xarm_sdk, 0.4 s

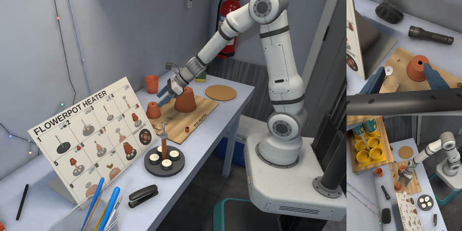R 566 -174 920, 70 15 -70, 21 -98 -1, 76. Camera 366 763 1500, 12 -81 -57, -99 -15 0
arm.set_servo_cartesian([566.2, -174.1, 920.3, -179.6, -45.4, 11.8])
arm.set_gripper_position(590)

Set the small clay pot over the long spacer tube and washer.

arm.set_servo_cartesian([591.2, -209.3, 894.2, -180.3, -45.9, 7.8])
